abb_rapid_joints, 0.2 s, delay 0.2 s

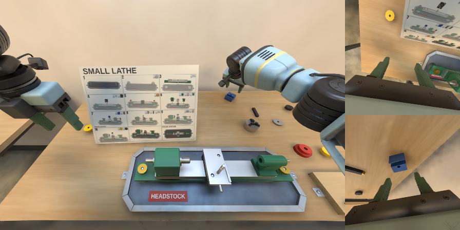R joints 119 21 -99 41 69 -75 -109, 758 -341 75, 35 -35 -87, 73 69 1, 62. L joints 139 65 -90 123 108 -101 -120, 397 298 192, 1 0 -100, 1 -100 0, 69. Torso joints 396. Base. Head 0 46. Camera 198 0 441, 69 0 -72, 0 -100 0
T_ROB_R: MoveAbsJ [119.4,21.0,-98.5,41.2,69.3,-74.6,-108.6], vmax, fine, tool0;
T_ROB_R: g_MoveTo 61.9;
T_ROB_L: MoveAbsJ [139.3,65.4,-89.7,123.4,108.2,-101.2,-119.8], vmax, fine, tool0;
T_ROB_L: g_MoveTo 68.7;
Set_torso [396.4];
Set_base [0.0,0.0,0.0];
Set_head [0.0,46.3];

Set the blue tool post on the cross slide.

T_ROB_R: MoveAbsJ [118.6,20.9,-98.5,41.2,68.9,-73.9,-108.2], vmax, fine, tool0;
